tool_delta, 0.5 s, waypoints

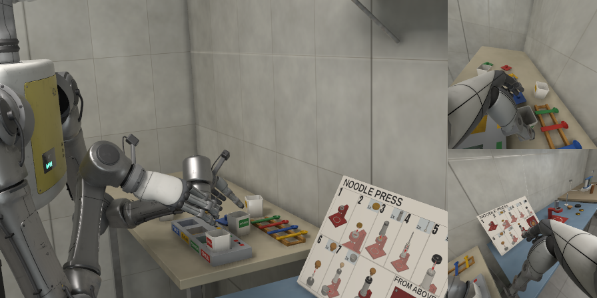R -91 390 1208, 40 69 60, 84 0 -55, 104, tips 9 -10 133, 25 112 135, 6 113 135, -11 113 131. L -3 497 1599, 63 70 33, 47 -1 -88, 86, tips 10 0 134, 25 -102 135, 6 -102 135, -11 -102 131. Base. Camera 612, -1 21 98, 100 6 0

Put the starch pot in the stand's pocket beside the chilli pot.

R500500500t500500500i500500500m500500500r500500500 L488497518509500492499t500499499i500500500m500500500r500500500
